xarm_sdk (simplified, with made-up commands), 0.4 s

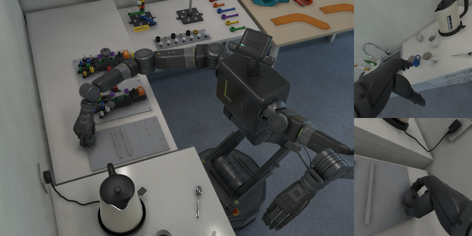R 676 -272 888, 1 1 -100, 75 66 1, 52, tips 15 12 124, 23 79 125, 6 80 125, -10 40 66, -21 39 60. L 353 504 1198, 0 0 -100, -100 0 0, 96, tips 15 12 123, 21 -106 124, 4 -106 125, -13 -107 122, -28 -104 102. Base. Camera 914 705 2250, -37 -50 -78, -83 55 4
right.set_servo_cartesian([676.1, -272.1, 888.2, 179.2, 0.0, 131.4])
right.set_gripper_position(461)
right.move_thumb(15.3, 12.4, 124.5)
right.move_index(23.3, 79.4, 125.4)
right.move_middle(6.2, 79.6, 125.4)
right.move_ring(-10.0, 40.1, 66.2)
right.move_little(-21.0, 38.7, 59.5)
left.set_servo_cartesian([353.0, 503.8, 1198.2, 179.9, -0.1, -90.0])
left.set_gripper_position(850)
left.move_thumb(15.0, 12.0, 123.1)
left.move_index(21.1, -105.6, 124.2)
left.move_middle(4.0, -106.2, 125.3)
left.move_ring(-12.6, -106.9, 121.5)
left.move_little(-28.2, -104.4, 102.2)
base.move(0.0, 0.0, 0.0)

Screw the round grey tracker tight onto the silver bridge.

right.set_gripper_position(289)
right.move_thumb(15.7, 23.5, 123.1)
right.move_index(23.0, 73.0, 124.5)
right.move_middle(6.1, 73.3, 124.2)
right.move_ring(-10.0, 40.1, 64.2)
right.move_little(-21.3, 38.6, 58.9)
left.set_servo_cartesian([352.9, 503.8, 1198.3, 180.0, -0.1, -90.0])
